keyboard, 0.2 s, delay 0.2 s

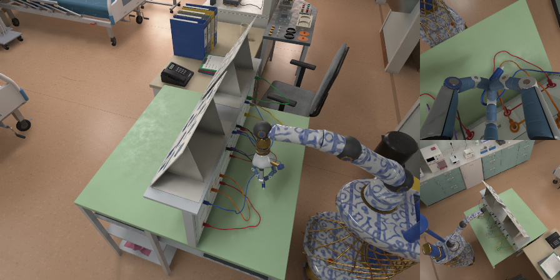R 234 985 626, 11 94 -32, -98 5 -21, 0, tips 0 -7 133, 6 4 130, -6 7 134. Base. Camera 1185, 0 75 66, 100 0 0

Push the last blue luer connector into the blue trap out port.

> a7 r7 w5 e10 l1 x1
